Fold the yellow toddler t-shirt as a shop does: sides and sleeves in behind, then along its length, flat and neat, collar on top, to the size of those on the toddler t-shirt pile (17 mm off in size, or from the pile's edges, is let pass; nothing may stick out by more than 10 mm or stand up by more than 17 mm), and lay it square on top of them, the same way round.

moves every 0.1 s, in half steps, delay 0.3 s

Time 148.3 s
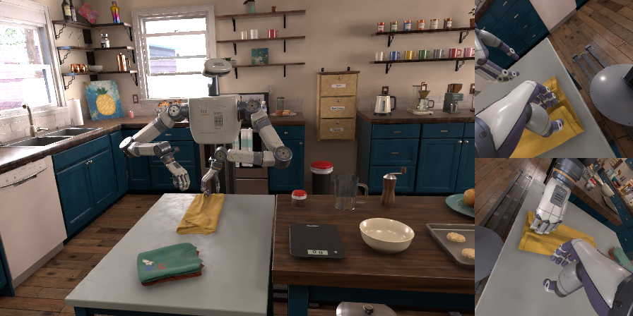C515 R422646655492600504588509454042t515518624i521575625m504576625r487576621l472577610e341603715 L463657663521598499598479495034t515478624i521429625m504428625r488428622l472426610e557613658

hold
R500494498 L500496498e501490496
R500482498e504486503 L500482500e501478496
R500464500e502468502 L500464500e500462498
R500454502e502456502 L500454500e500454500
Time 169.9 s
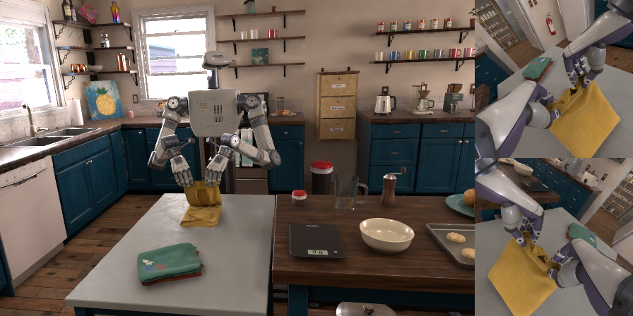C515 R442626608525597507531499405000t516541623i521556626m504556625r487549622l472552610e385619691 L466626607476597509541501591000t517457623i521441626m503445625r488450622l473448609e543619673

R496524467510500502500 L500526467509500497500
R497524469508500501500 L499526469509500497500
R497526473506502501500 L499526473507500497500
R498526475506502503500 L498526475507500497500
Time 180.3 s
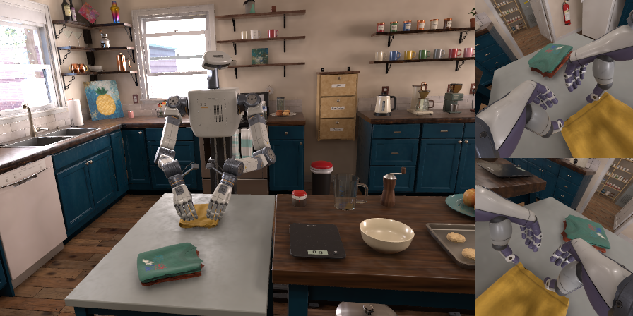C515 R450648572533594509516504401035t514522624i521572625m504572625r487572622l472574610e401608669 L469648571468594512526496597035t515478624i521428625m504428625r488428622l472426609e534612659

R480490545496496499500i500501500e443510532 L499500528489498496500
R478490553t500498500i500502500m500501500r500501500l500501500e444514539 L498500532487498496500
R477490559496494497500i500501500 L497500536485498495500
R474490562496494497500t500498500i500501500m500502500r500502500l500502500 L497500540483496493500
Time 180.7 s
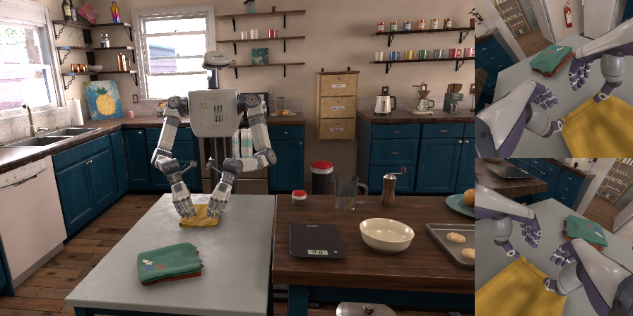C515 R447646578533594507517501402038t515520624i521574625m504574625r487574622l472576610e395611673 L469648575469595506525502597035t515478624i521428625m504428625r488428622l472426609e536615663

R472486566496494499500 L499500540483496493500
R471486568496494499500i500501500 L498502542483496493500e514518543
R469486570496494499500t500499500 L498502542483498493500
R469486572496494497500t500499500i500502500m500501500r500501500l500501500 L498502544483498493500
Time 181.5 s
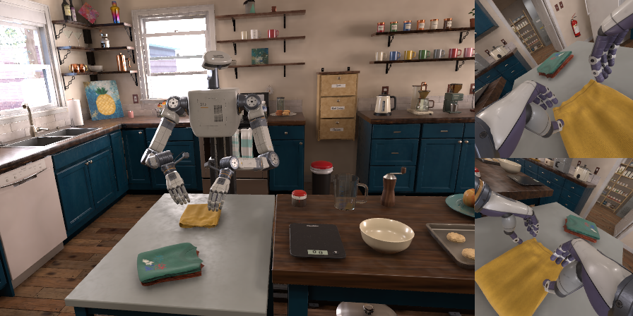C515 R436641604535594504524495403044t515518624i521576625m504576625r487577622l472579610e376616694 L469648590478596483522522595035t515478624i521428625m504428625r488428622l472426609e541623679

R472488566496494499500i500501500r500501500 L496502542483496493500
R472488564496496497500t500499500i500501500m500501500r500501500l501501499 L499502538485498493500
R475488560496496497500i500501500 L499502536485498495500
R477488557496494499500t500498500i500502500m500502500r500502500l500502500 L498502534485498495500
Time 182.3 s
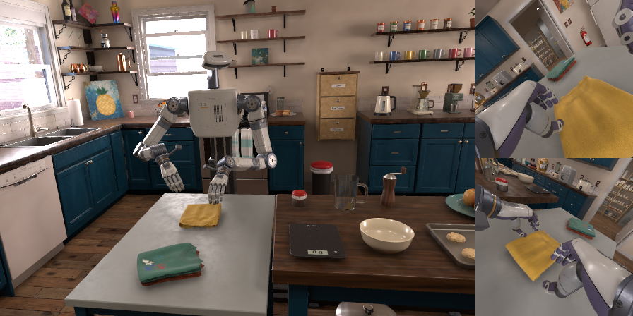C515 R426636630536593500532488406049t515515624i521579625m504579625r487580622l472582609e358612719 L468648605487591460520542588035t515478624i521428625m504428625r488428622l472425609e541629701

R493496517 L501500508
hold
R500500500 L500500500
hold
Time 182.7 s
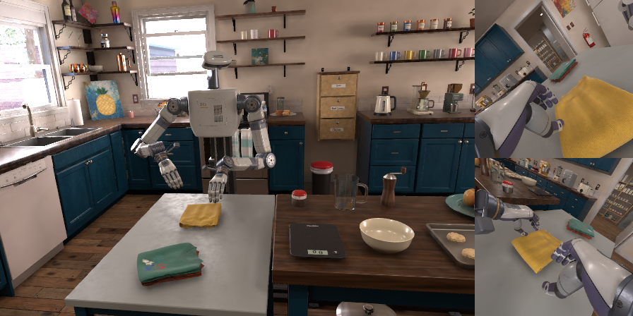C515 R423635636536593499533486407052t515513624i521580625m504580625r487580622l473583609e353608727 L468648609489589455520547586035t515478624i521428625m504428625r488428622l472425609e540630707

hold
L500500500498500500500t505499500i500496501m500499500
Lt529484498i501476499m500487503r500495501l500499500
Lt548464485i503454491m500459502r498475501l497491499
Lt547445468i504444479m500441492r497454495l493479496
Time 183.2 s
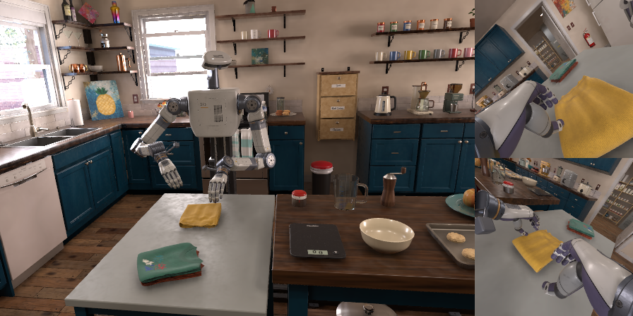C515 R423635636537593499533486407052t515513624i521580625m504580625r487580622l473583609e352607728 L468648609489588455520547586035t515478624i521428625m504428625r488428622l472425609e540630708

Lt520438456i504454475m500440478r496442481l490464486
Lt495451462i503474481m500463480r497458480l492466481
Ll496479485
Lt489489493i501497496m501491491r499490491l498491492
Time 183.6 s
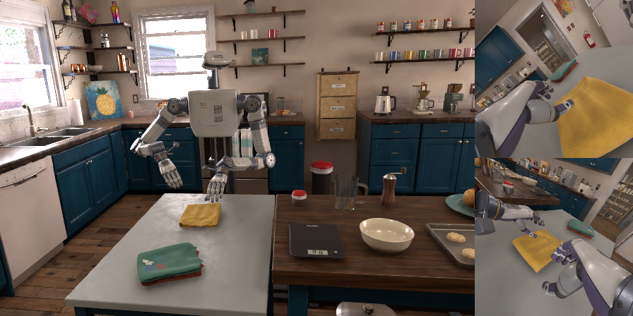C515 R423635637536593499533486407052t515513624i521580625m504580625r487580622l473583609e352607728 L468648609489588454520547586045t563446612i524384618m504389628r486403623l469416608e539630708

Lt493496499i500498497r499493493l498494494
L500504502
L498514502500500502500t498499500m500498498l499496496e504500501
L496524501499500504500
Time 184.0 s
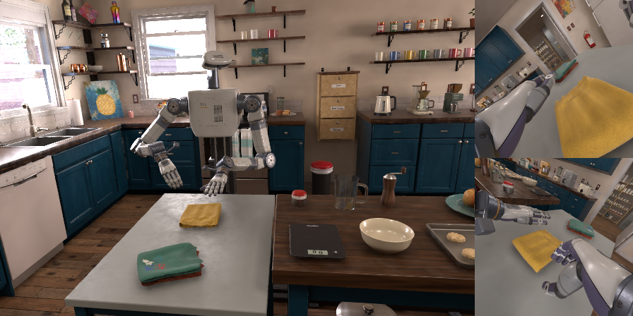C515 R423635637536593499533486407052t515513624i521580625m504580625r487580622l473583609e352607728 L468648609489588454520547586028t559398574i527358599m504351607r483360603l462383590e539630708

L496532501497500504500
L496538501497500506500t501500500
L493544503497500508500e493502517
L491546503495500507500t499500500e501500506
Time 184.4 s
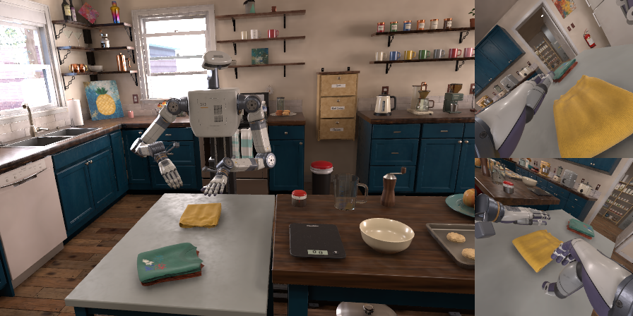C515 R423635637537593499533486407052t515513624i521580625m504580625r487580622l473583609e352607728 L468650609488588454519548586030t556396575i527357597m505346602r482355598l460377585e540630708

L491548503495500505500t497499500e499500504
L494546501495500505500e498500502
L493542503497500508500t499499500e500500498
L495536503e501500496
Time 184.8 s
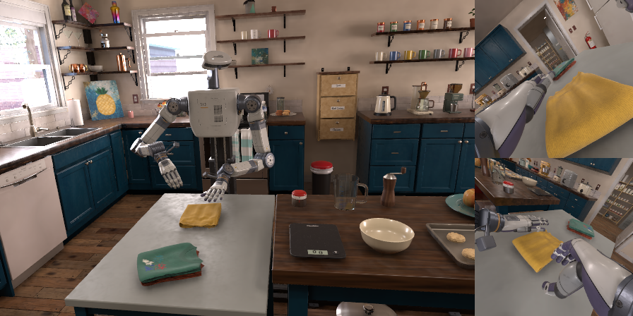C515 R423635637537593499533486407052t515513624i521580625m504580625r487580622l473583609e352607728 L467657610485586452517550585030t557397574i527357597m505346602r482355598l460377585e539630711

L496530501497500504500e496500499
L498518500t498499500
L498510500500500502500t496499500
hold
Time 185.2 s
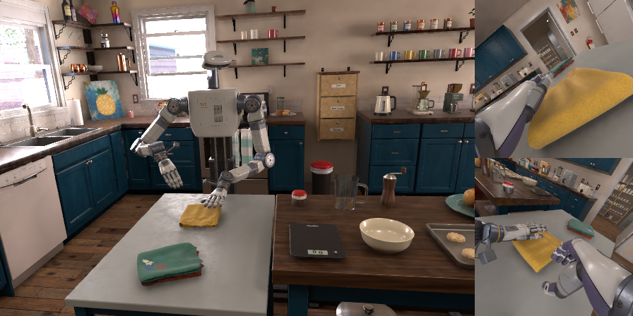C515 R423635636536593499533486407052t515513624i521580625m504580625r487580622l473583609e352607728 L465666610482584449515553583030t555396574i527357597m505346602r482355598l460377585e539630711

L500500500t501500500
Lt503501500
hold
L502506500500500498500
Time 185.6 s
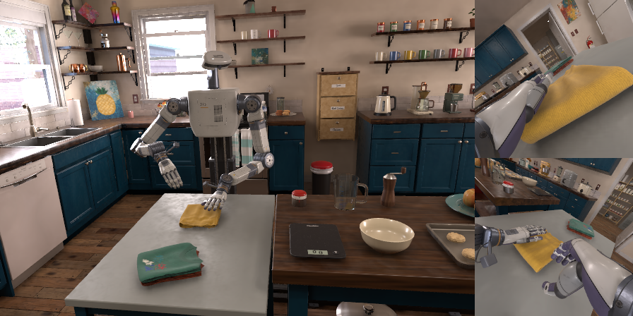C515 R423635637536593499533486407052t515513624i521580625m504580625r487580622l473583609e352607728 L465669610480584449514554583029t552395574i527357597m505346602r482355598l460377585e538630711

L502512500503500496500
L502518500505500495500
L502522500505500495500
L502524500505500495500
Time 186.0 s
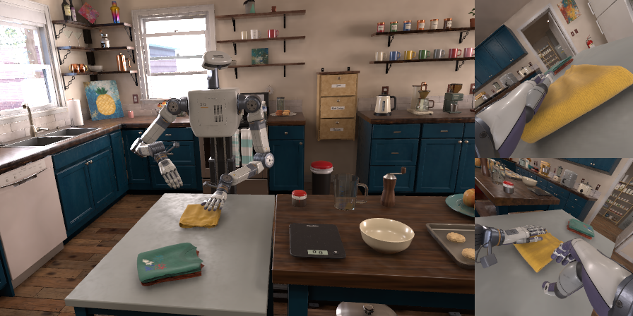C515 R423635637536593499533486407052t515513624i521580625m504580625r487580622l473583609e352607728 L465670610481584449515554583030t555396574i527357597m505346602r482355598l460377585e538630711

L502522502
L499516504502500498500
L501516506
L501512506e504500499
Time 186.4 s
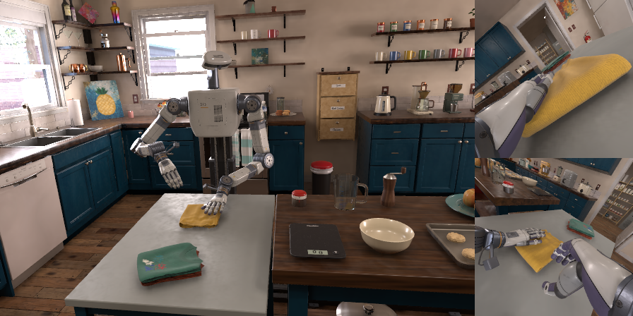C515 R423635636536593499533486407052t515513624i521580625m504580625r487580622l473583609e352607728 L465674610484586452517551585030t555396574i527357597m505346602r482355598l460377585e537630710

L501512506e509498494
L501510506e512498490
L499512504e510498492
L499510504e505500495
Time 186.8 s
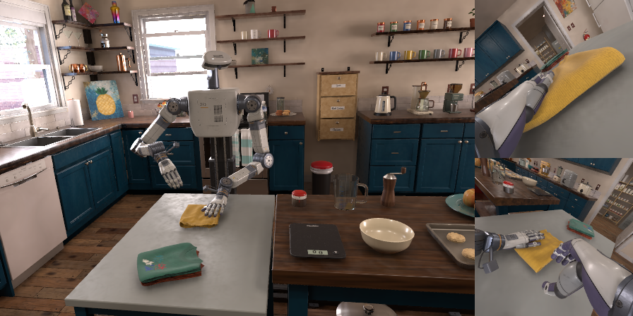C515 R423635637537593499533486407052t515513624i521580625m504580625r487580622l473583609e352607728 L465677611484586452517550585030t555396574i527357597m505346602r482355597l460377585e537630711

L500510502t501500500
L500508502r501501501
L500508502
L501506504t501501500
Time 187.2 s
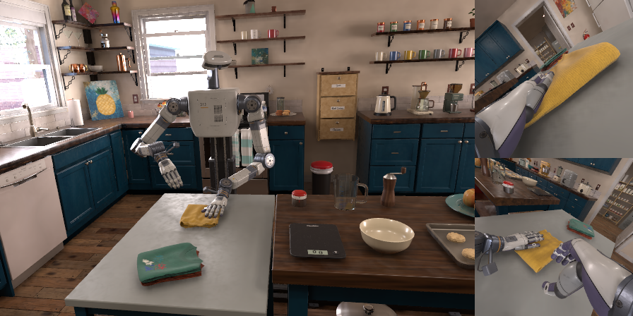C515 R423635637536593499533486407052t515513624i521580625m504580625r487580622l473583609e352607728 L465679612484586452517550585030t555396574i527357597m505346602r482355597l460377585e539630709

L501504506
L501504508t501500500
L500502512
L501502514t500500501
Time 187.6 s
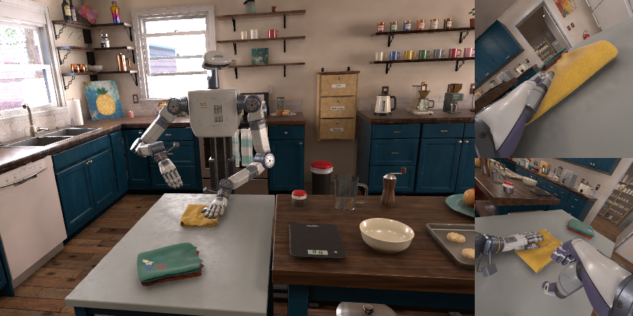C515 R423635637536593499533486407052t515513624i521580625m504580625r487580622l473583609e352607728 L465679613484586452517550585030t556396574i527356596m505346602r483355597l460377585e538630709

L501502518r499500500
L500504520
L502504525t499500500
L501502527t501500500r500501501
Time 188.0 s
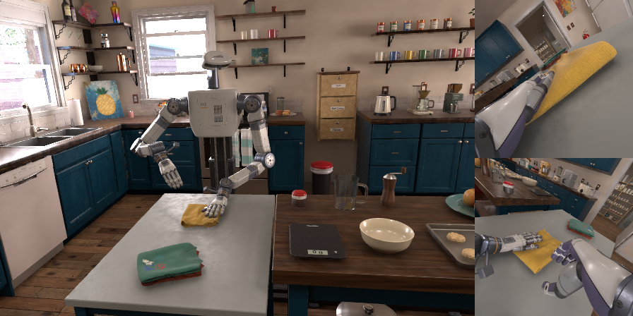C515 R423635637537593499533486407052t515513624i521580625m504580625r487580622l473583609e352607728 L466679615484587453517550585030t557396574i527356596m505346602r483355597l460377585e539630711

L503502531t500500499
L502504535
L501504537
L501504539t500500501e499496538
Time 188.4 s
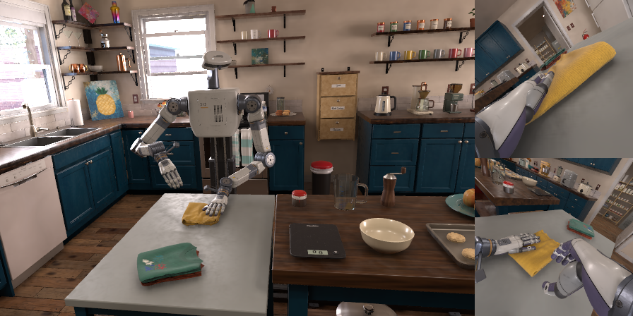C515 R423635637537593499533486407052t515513624i521580625m504580625r487580622l473583609e352607728 L466679619484587453517550585030t556396574i527356596m505346602r482355597l460377585e540630714

L503502541
L502502543
L502502543
L502504545t501501500
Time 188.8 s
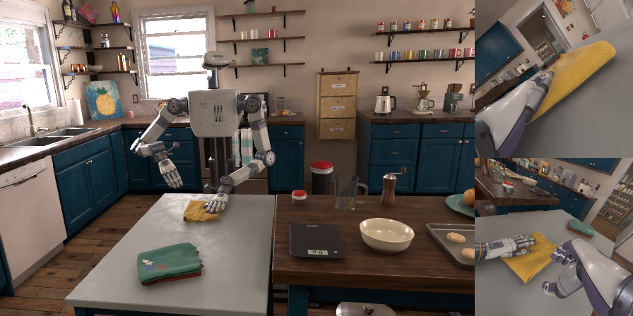C515 R423635636537593499533486407052t515513624i521580625m504580625r487580622l473583609e352607728 L466679626484587453517550585030t556396574i527356596m505346602r482355597l460377585e541629720

L502502545
L502504547t501500500
L501502549
L501502549
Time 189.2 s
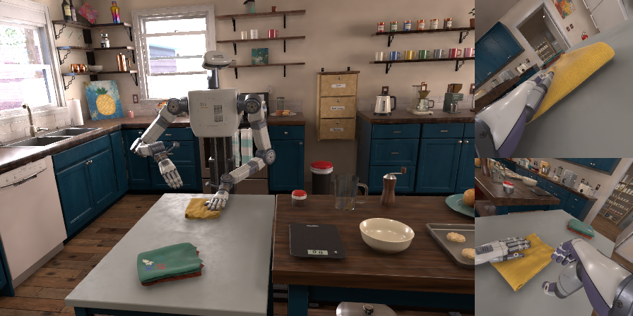C515 R423635637537593499533486407052t515513624i521580625m504580625r487580622l473583609e352607728 L467679633484587452517550585030t555396575i527356596m505346602r482355597l460377585e542628727

L504504547
L504504545
L504502545
L502502547r501500500e514490523
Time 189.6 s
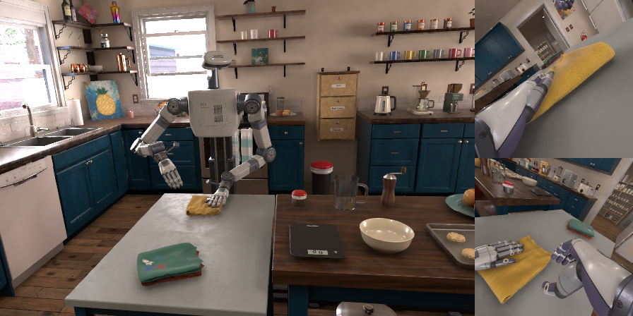C515 R423635637537593499533486407052t515513624i521580625m504580625r487580622l473583609e352607728 L467679644484587453517550585030t556396574i527356596m505346602r482355598l460377585e543626734

L502502545t499500500
L500502543
L500502543r500500501
L501504541
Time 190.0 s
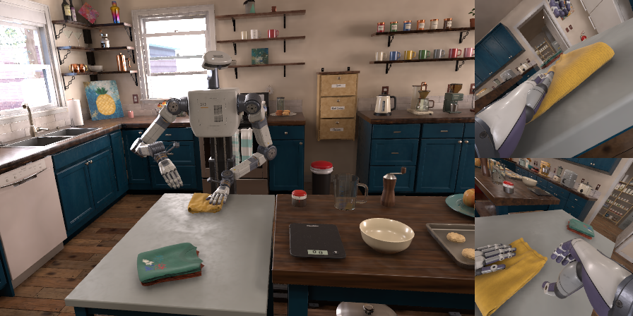C515 R423635637537593499533486407052t515513624i521580625m504580625r487580622l473583609e352607728 L468679652484587452517550585030t556396574i527356596m505346602r483355597l460377585e545624739

L503504537t501500500
L502502533r499500499
L503502531r499499498
L501502529
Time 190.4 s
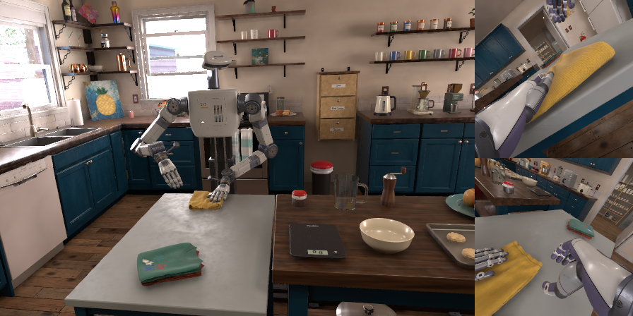C515 R423635637537593499533486407052t515513624i521580625m504580625r487580622l473583609e352607728 L468679660484587452517550585030t555396574i527356596m505346602r483354597l460377585e547622743

L501504527r499499498
L500502522t501500500
L501502516
Lt501501500r500498496
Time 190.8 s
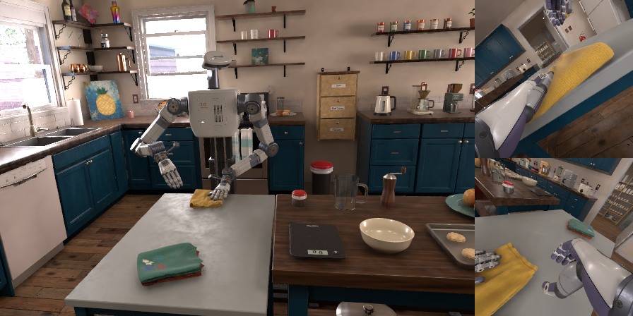C515 R423635636536593499533486407052t515513624i521580625m504580625r487580622l473583609e352607728 L468679666484587452517550585030t556396574i527356596m505346602r482356598l460377585e549620746

L501504504t498499501r500497495
Lt496499501r500497495
Lt495498501r500498495
Lt499500500r500497494
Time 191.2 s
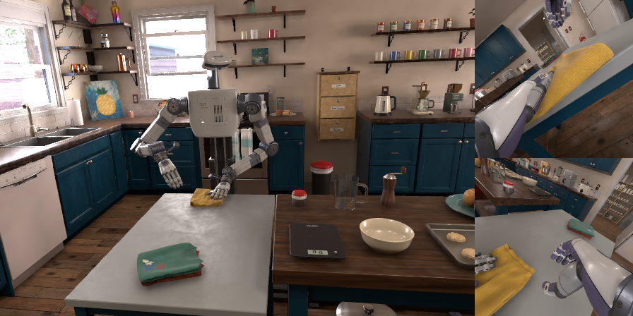C515 R423635637536593499533486407052t515513624i521580625m504580625r487580622l473583609e352607728 L468679668484586452517550585030t557397574i527356596m505346602r482356599l460377585e549620748

Lt501501500r500496492
Lt498499500r500500501
Lt504501500r500501502
Lt496499500r500502504
Lt501501500i501500501r500503504
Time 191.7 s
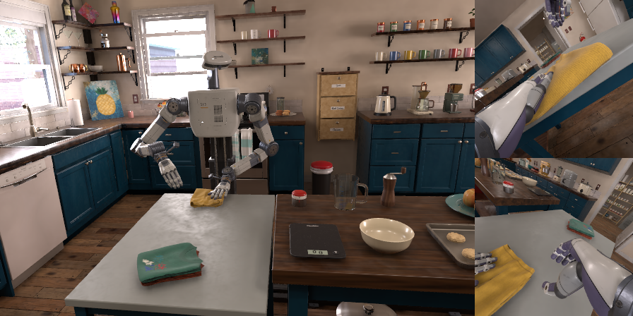C515 R423635637536593499533486407052t515513624i521580625m504580625r487580622l473583609e352607728 L468680669484586452517550585030t556396574i527356596m505346602r482352592l460377585e549620748

hold
Li500501501
Lt502501500i500500499
Rt500498500i500502500m500502500r500502500l500501500 L500500500i500500499
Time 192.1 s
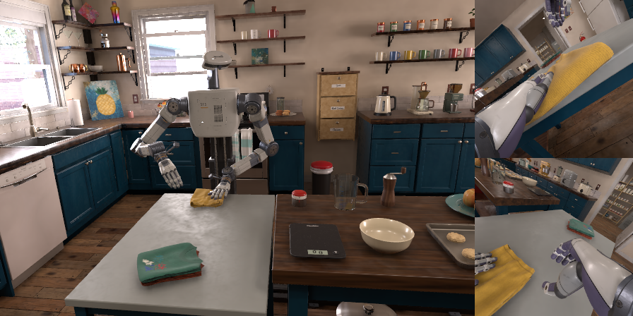C515 R423635637536593499533486407052t515513624i521580625m504580625r487580622l473583609e352607728 L468680668484587452517550585030t553396574i527356596m505346602r482353595l460377585e549620748

R500500502 L500492500i499500500
R501500504t500497500i500503500m500503500r500503500l500503500 L500484500i500501501
R503500507498502498500l500502500 L500472500t501500500
R505500507t501497500i500503500m500503500r500503500l500503500 L502464500t500499500
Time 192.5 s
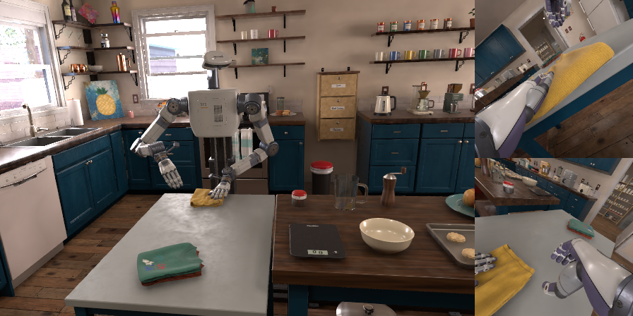C515 R423635637536593499533486407052t515513624i521581625m504580625r487581622l473583609e352607728 L468679668484586452517550585030t555397574i527356596m505346602r482355597l460377585e549619748

R506500509498502498500 L502458500
R506500509498502498500t500497500i500503500m500503500r500503500l501500501 L504458499t499499500
R506500511498504498500l500500501 L504462499
R508500514496504497500t500496500i500503500m500504500r500504500l500501500 L505466497t501500500
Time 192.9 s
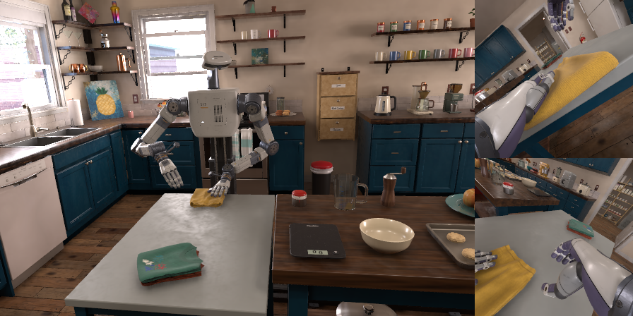C515 R424635638537593498532485407058t515510624i521584625m504583625r487584622l472587609e352608729 L469675669484587453517550585030t557397574i527357597m505346602r482355597l460377585e550618750

R509502516496504497500t500497500l500503499 L509472497
R509502518494504497500t500496500i500504500m500504500r500504500l500505498 L517474495
R512502523495504495500 L530476491t499500500
R515504527493504495500t500496500i500504500m500504500r500504500l499505498 L541478485
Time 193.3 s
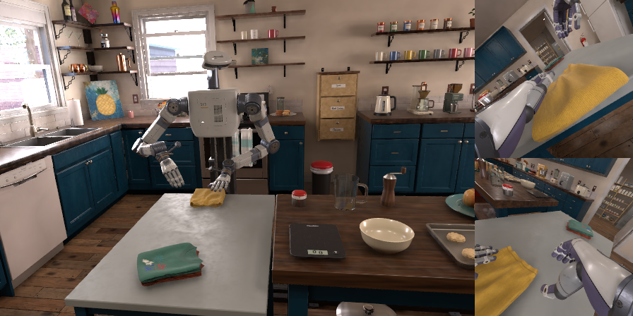C515 R425634640539592496530483406065t515507624i521587625m504587625r487587622l473588610e353608732 L469667668484587452517550585030t556396574i527357597m505346602r482355597l460377585e552616752

R517506531493506495500 L555480479
R518508534491506496500t500496500i500504500m500504500r500504500l499506498 L564480475
R519508538489506496500 L572480472t497499500e565472479
R521508540489508494500t500496500i500504500m501503500r500503500l500506498 L579480470t499500500e570468474
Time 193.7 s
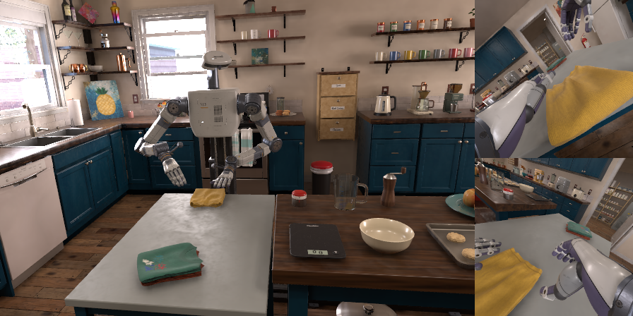C515 R427635644541591491527478406073t515503624i521591625m504591625r487591622l473590609e355609739 L475662667484587452517550585030t558397574i527357597m505346602r482355597l460377585e556614752

R523510543489508494500 L583480468t501500500e574462473
R525510541487508494500t500496500i500503500m500504500r501504500l500504498 L587482467t501500500e572456472
R523510543487508494500 L590484465e572448470
R523510543487508494500t500497500i500503500m500504500r500504500l499505498 L592484464e570444470
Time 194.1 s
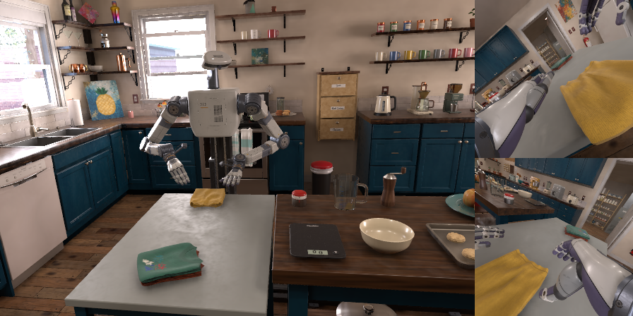C515 R431636651544588483522471407081t515499624i521595625m504595625r487595622l472595607e360610751 L488658661484587452517550585029t555396574i527357597m505346602r482355597l460377585e569609749

R521510540489506494500 L588484465e565442469
R521510538489506494500t500497500i500504500m500504500r500503500l500504498 L585486467e560442470
R519510538489506496500l500502499 L581486468e552442473
R520510536491506496500t500497500i500503500m500504500r500504500l500503499 L576488471e545444478
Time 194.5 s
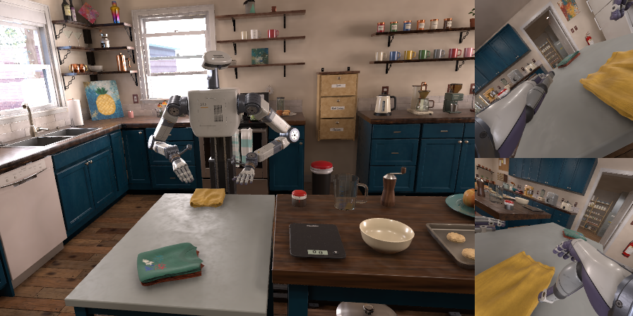C515 R436638659546584473515462409089t515495624i521599625m504599625r488599622l473598606e369609766 L506655654484587453517550585030t556396574i527357597m505346602r482355597l460377585e583599743

R517508531491506496500 L568490474e536450480
R515508527493506495500t501497499i500503499m500503500r500504500l500503498 L559492476e530456483
R512508523495504495500 L548492480e523464488
R509504518496502497500 L537494486e516472493
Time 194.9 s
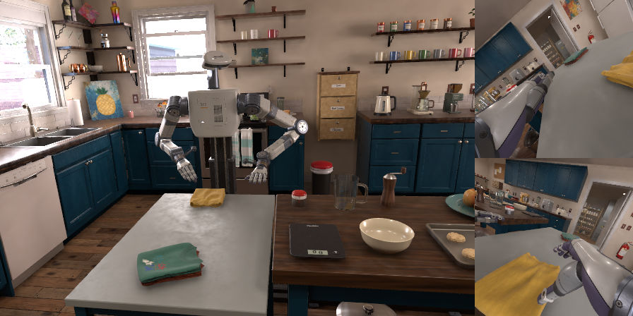C515 R440640666547581464510455411096t515491624i521603625m504603625r488603622l472602604e377605777 L522652648484587453517550585030t556396574i527357597m505346602r482355597l460377585e594587737

R504502509496502499500t500499500m500501500 L521496494e509484496
L509498497
hold
hold
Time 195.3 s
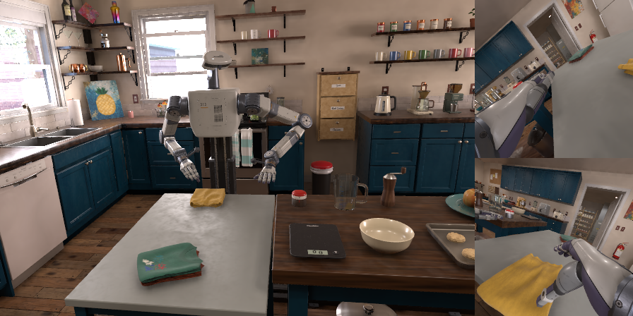C515 R443641670548578459506451413096t516488623i521606624m504606626r488607622l473602603e382602783 L532650644484587453517550585029t556396574i527357597m505346602r482355597l460377585e599580734

R503506505498500500500
R508512512496502497500
R515520519492504497500
R518524524491506496500
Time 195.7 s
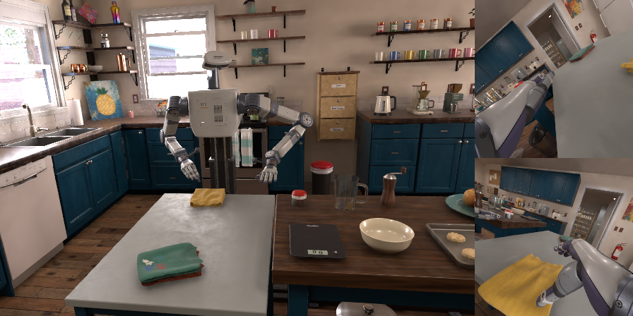C515 R443641670548577458505450414096t515488623i522606624m504606626r488607622l473602603e383602784 L533650644484587452517550585029t556396574i527357597m505346602r482355597l460377585e599579734

R522528526490506498500
R522530526491506496500
R522532524491506496500
R523534520491506496500
